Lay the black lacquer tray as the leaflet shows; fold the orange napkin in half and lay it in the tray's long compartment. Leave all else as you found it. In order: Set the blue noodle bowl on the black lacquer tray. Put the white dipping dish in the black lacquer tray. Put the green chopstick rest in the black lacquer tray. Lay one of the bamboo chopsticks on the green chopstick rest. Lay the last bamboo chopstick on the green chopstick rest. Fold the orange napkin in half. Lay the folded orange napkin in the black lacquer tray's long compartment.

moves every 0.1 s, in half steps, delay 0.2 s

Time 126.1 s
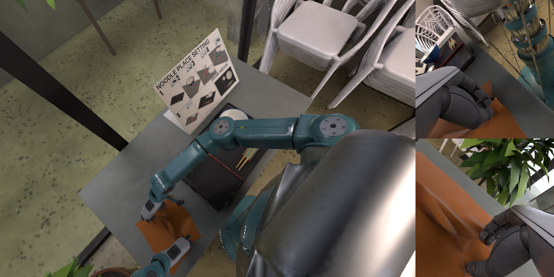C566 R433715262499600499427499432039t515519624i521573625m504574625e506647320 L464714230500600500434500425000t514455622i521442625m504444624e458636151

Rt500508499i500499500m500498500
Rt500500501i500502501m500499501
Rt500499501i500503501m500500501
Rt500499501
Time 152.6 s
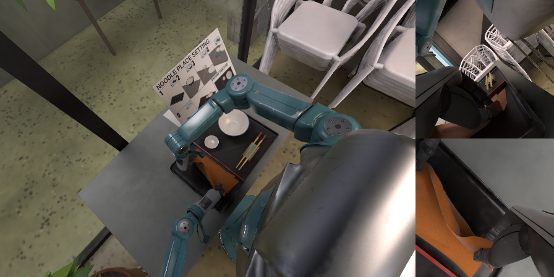C566 R472706318537581546449559437000t513538625i517551626m503549625e520634353 L500710281531587539445550433000t514455622i521442625m504444624e459661180

R513474518 L519458524
R516472519 L528446533e469468537
R516472519 L532438538e468460547
R515474517 L532440538e471462550
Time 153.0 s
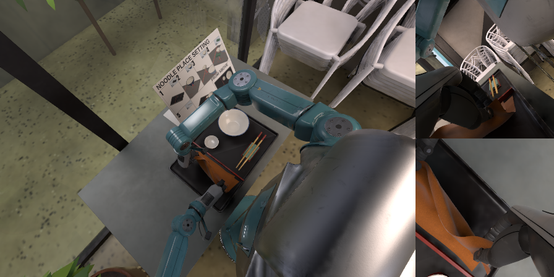C566 R474701320537581546449559437000t513538625i517551626m503549625e522632355 L502703285531587539445550433000t514455622i521442625m504444624e457659183

R512480514 L529450531e480472541
R508488512 L521466521e488482530
L512482510
R501502502 L503498501
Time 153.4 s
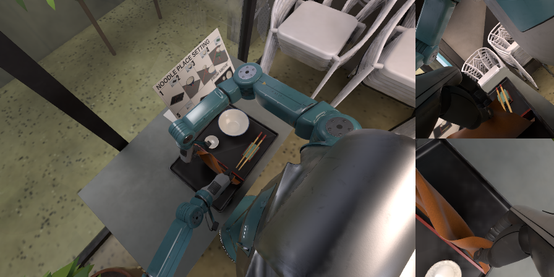C566 R477697324537581546449559437000t513538625i517551626m503549625e526629359 L509691292531587539445550433000t514455622i521442625m504444624e451651193

R498510496 L495514494
R495518494 L489526487
R492524488 L483536479
R489526487 L478542473
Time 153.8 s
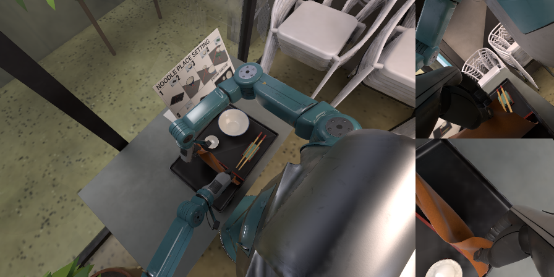C566 R477698324537581546449559437000t513538625i517551626m503549625e526629360 L509692292531587539445550433000t514455622i521442625m504444624e451651194

R488526486 L473544469
R488524486 L471544469
R489520487 L473544473
R490516489e488502488 L480540478
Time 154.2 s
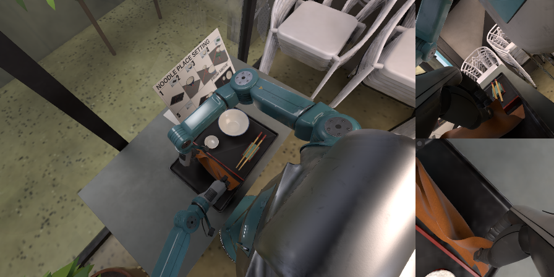C566 R475703321537581546449559437000t513538625i517551626m503549625e524632357 L504701286532587539445550433000t514455622i521442625m504444624e454655187

R494512492 L483534484
R496508496 L488524488
L495514494
R500502500
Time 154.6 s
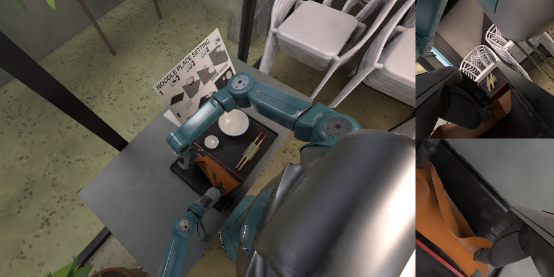C566 R473706319537581546449559437000t513538625i517551626m503549625e521633354 L500709282532587539445550433000t514455622i521442625m504444624e458660181

hold
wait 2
Rt504516494i503490496m501498498
Rt503503498i503501499m501507500
Rt502493499i503510500m501512500
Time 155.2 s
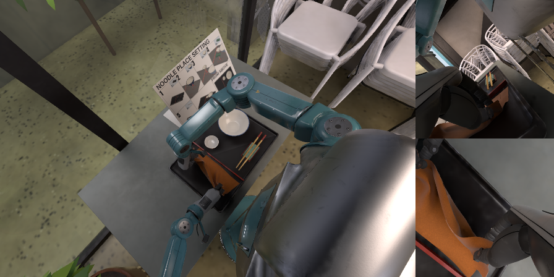C566 R473707319537581546449559437000t513538625i517551626m503549625e521634354 L499710281531587539445550433000t514455622i521442625m504444624e459661181

Rt501491500i502514501m500513500
Rt500490500i502511500
Rt500496500i501504499m500503500
Rt500499500i500500499
